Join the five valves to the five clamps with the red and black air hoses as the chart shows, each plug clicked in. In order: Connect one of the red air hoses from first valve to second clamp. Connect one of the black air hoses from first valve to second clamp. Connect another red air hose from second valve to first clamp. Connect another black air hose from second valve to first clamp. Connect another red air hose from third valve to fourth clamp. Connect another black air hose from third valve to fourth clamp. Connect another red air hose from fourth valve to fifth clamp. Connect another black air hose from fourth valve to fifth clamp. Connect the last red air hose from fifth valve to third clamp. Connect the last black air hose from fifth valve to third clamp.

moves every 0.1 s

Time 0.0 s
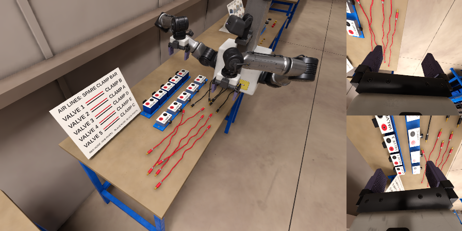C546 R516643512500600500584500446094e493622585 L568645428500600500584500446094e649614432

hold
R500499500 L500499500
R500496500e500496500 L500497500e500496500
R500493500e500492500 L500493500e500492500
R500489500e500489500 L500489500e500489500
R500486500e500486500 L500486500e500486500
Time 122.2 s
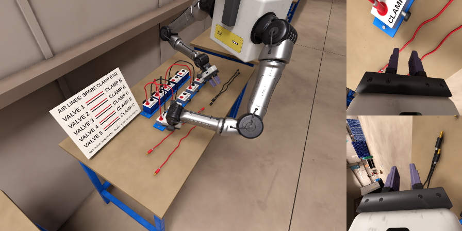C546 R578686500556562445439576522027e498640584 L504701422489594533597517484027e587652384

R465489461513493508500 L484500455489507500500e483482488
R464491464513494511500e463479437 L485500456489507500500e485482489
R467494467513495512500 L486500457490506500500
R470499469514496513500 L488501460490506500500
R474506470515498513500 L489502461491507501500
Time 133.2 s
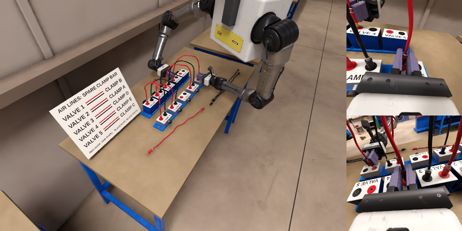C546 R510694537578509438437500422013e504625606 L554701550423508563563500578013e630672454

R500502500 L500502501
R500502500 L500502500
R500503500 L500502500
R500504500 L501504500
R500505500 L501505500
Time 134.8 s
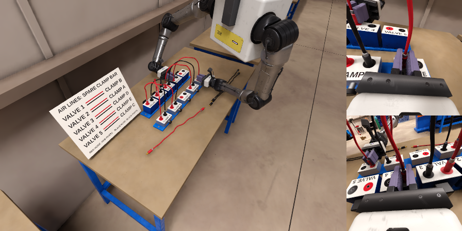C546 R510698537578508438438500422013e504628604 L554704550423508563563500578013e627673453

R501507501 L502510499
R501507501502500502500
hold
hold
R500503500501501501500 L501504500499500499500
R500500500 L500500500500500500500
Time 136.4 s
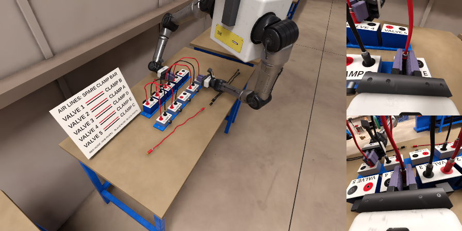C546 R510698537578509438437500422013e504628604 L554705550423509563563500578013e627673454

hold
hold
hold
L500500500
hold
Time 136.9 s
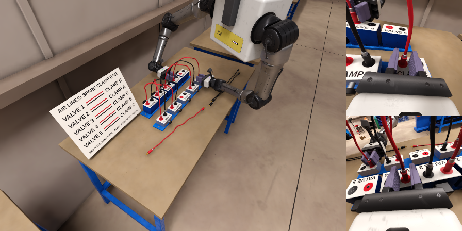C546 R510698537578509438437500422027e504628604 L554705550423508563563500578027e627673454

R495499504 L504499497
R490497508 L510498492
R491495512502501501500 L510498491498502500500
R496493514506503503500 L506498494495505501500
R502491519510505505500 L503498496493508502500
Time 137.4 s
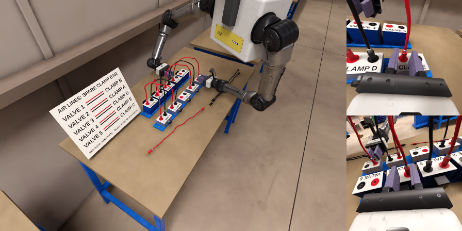C546 R507695542575515436435503424027e504624607 L558704547426511566567504574027e631673450

R508489523512506506500 L504497495492510503500
R517489527515506506500 L506497491491512503500
R525490529517506505500 L507496490490513504500
R531490529517506504500 L507495489489514504500
R537491527517506504500 L507495489489514504500
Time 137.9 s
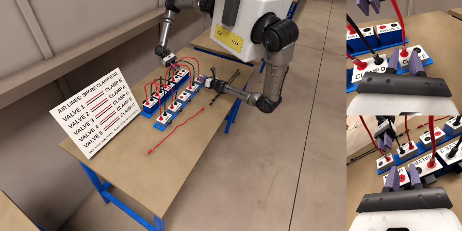C546 R519689557566540436426516435027e510603621 L561701542442520579581521555027e638672445

R542492525517507504500 L507496487489513504500
R544494521516508504500 L506498486488512504500
R546496518515508504500 L506500484486512503500
R547498514515509503500 L506502483485511501500
R546501510514510503500 L504504483484509500500
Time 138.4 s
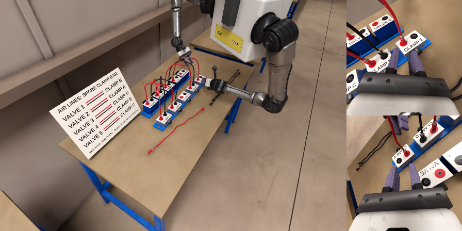C546 R543687566552562442416528454027e516585628 L564701534459538583589535529027e644670444

R546503507513511503500 L503505483483508500500
R546506506513511503500 L502505482482507499500
R546508506513511502500 L502505482482507498500
R546509506513511502500 L502504482483506498500
R545509508514510502500 L501503482483505498500
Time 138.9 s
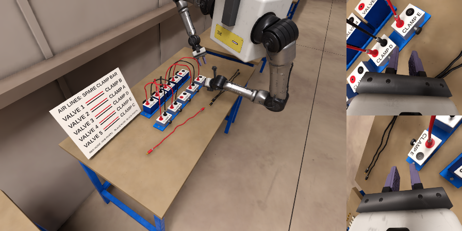C546 R568691569538578450407532479027e518588629 L565704524470564571592538505027e647669445

R546509510515509501500 L502502482482505498500
R546509512515509501500 L503501481482505498500e496502500
R545508512515509502500 L504500481482505498500
R545507511515509502500 L505499480482506498500
R545507511515509502500 L506498480482506498500
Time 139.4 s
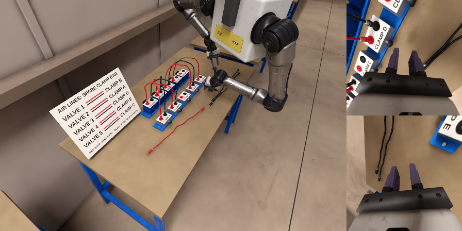C546 R592695575528590467405531504027e524603629 L568704514478585549593533484027e645669446

R545508511515510502500 L506499479482506498500
R546509510514511503500 L507500479482506497500
R547509509514512503500 L507501478483507497500
R547509508514512503500 L507503478483507497500e491504493
R548510506514512503500 L506505478482507497500e490504493
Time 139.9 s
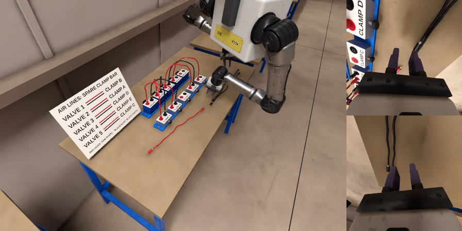C546 R617700580519597487407522531027e542623627 L571704502487597521591520464027e642671444

R547512504513512504500 L506507481483507497500e490503495
R545513503513511505500 L506508484484507497500
R538514502512510505500 L505509487485507497500
R529515500510508505500 L503509491487507497500
R519513500508506505500 L502507495491505497500
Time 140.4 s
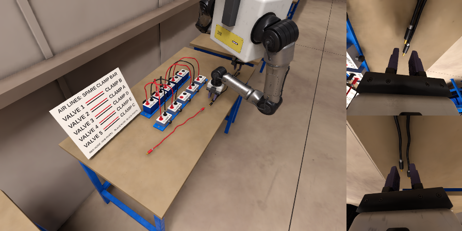C546 R637707581509600505414505550027e565636621 L574709495493600496586504449027e637672443

R511510500506504504500 L501505497494503498500
R506506500503503502500 L501503498496502499500
R502503500
R500502500
hold
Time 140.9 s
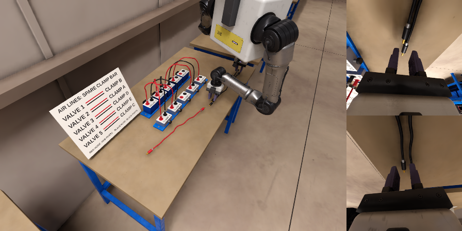C546 R639710582506599508416501554027e571638619 L574710495495599491585500447027e636672443

L500501500
R500500500501500500500
hold
R500500499500500500500
L500500500500501500500
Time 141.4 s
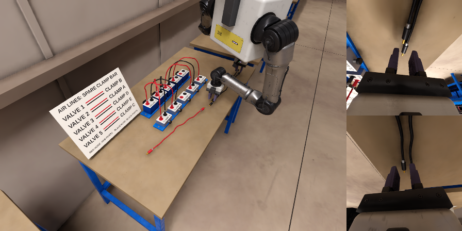C546 R639710581506599509416500554027e571638619 L574710495494599491585500447027e636672443

L497505495501504499500
L493512488503508498500
L494518488503507498500
R500500500 L497521494502504498500e495501489
L500518500
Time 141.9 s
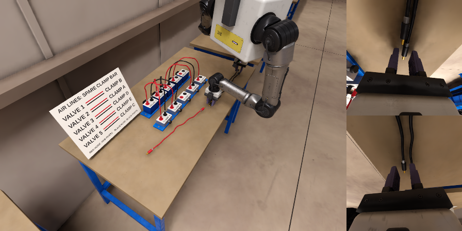C546 R639710581506599509416500554027e571638619 L572718491497600495579499439027e634673438

L500512500501500500500
L504506498501498500500
L508502494500497500500
L511500493500494500500
L513499493500492500500
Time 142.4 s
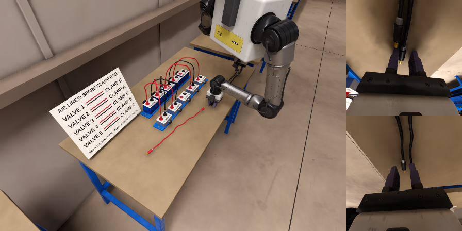C546 R639710581506599509416500553027e571638619 L575720489497600496583500445027e637672436

L512500495500492500500
L510500497500492500500
L506496498499494501500
L503490500498498501500
L502485506497500501500e499501504
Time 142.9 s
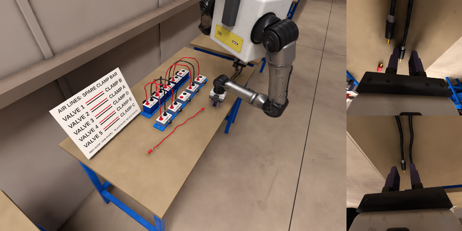C546 R639710581506599509416500553027e571638619 L579717487497600494588500453027e643670437

L503482513497500502500
L502486513497500502500
hold
hold
L500500499
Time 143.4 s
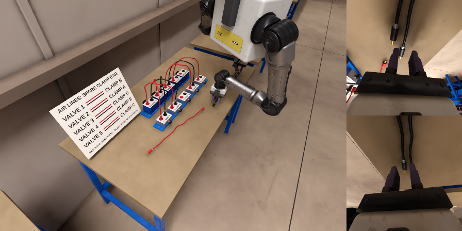C546 R639710581506599509416500553027e571638619 L580713491495599490588500453027e642671440

hold
R503504501500502500500 L499501500500501500500
R508511502500504500500 L498502499500503500500
R508517501 L498508498500503500500
R504520501500501500500 L499516499
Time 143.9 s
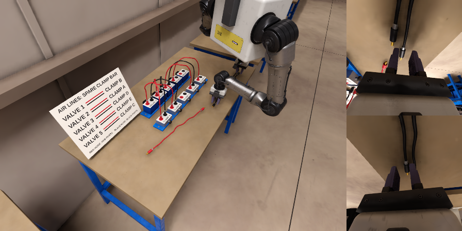C546 R642715582506599509417500556027e573639618 L579715491494599491587500450027e641671439

R500518500 L499517500
R499513500 L499513500
R500508500 L500508500
R500506500 L500505500
R500507500
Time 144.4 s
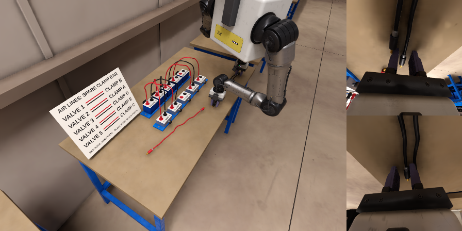C546 R642719582505600509418499557027e574641616 L579720491495599491587500450027e641671439

L501502499
hold
hold
R500506500500500499473 L500502499500500500474
hold
hold
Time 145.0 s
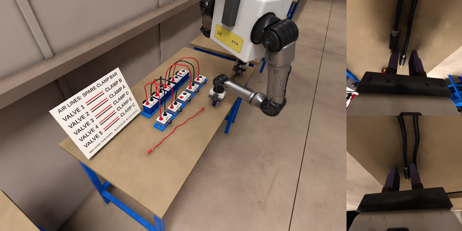C546 R641719582504600509418498557024e575641616 L579720491495599491587500450026e641671439

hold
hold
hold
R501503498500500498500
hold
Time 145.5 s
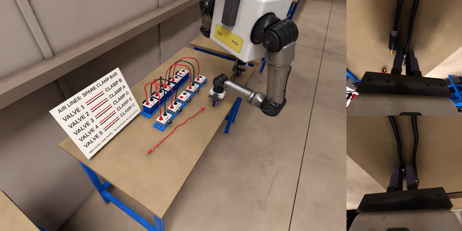C546 R641720582506599509418499557012e574642616 L579720491495599491587500450012e641671439

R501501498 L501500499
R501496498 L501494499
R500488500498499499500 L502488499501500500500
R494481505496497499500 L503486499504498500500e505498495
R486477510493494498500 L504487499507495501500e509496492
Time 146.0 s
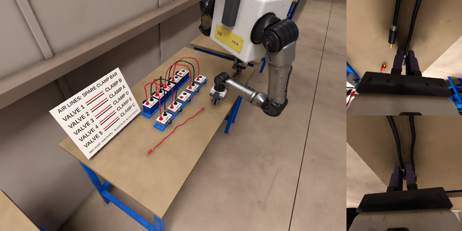C546 R640714583507600505416503554012e572639618 L580716491494600495588502452013e642671438

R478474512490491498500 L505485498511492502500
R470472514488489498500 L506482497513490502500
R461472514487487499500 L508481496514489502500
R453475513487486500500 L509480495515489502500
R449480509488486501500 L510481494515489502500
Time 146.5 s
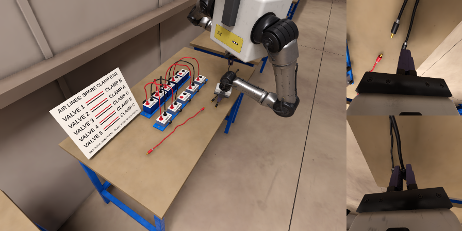C546 R620700590511598486406515532012e550624628 L584706489490598518595515471000e653666433

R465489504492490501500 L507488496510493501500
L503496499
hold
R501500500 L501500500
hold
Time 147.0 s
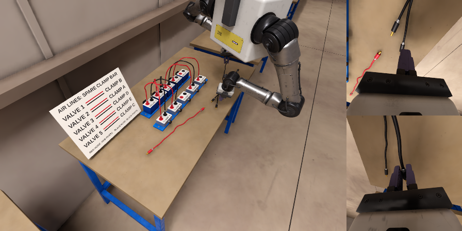C546 R614698590511598482405515525012e542618630 L585703488488596524596518476000e658663430

hold
L500501501497500496526
L501502502494500492500
L500502503493500490500
L501503503492501490500
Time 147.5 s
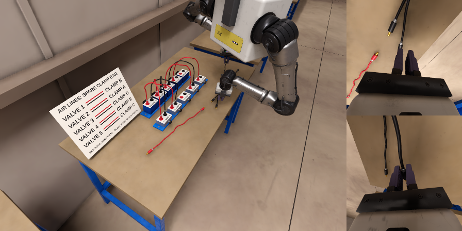C546 R614698591511598482405515525012e542618630 L586704489499599516597505475015e654666435

L499505504490502495500
L497507506488502501500
L495508505487502503500
L494509502488502503500
L494508500491502502500
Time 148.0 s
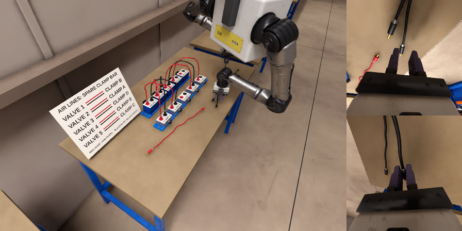C546 R614698591511598482405515526012e542618630 L583708491498600495596500471026e649668443

L495507499494501502500
L498504499497501501500e494502498
L499502500
L499501499499500500500
L500500500
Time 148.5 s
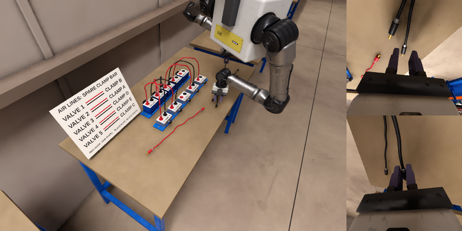C546 R614698591511598482405515525012e542618630 L582710490497599490596500470026e646669443

hold
hold
hold
L500507497
L500514495500499500500
L499519495
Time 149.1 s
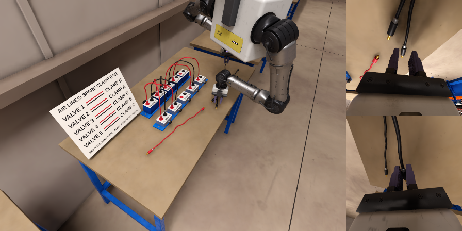C546 R614698591511598482405515526012e542618630 L582713490497599490596500471026e646669442

L499520498
L500516500
L501511500
L500507500
L500505500
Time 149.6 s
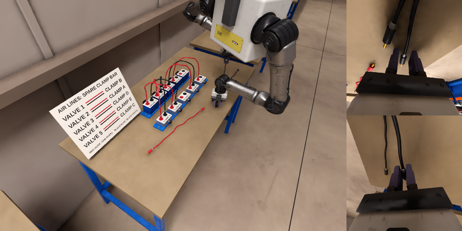C546 R614698590511598482405515526012e542618630 L582720489497599490596500471026e646669441

hold
hold
L500502500500500500474
hold
hold
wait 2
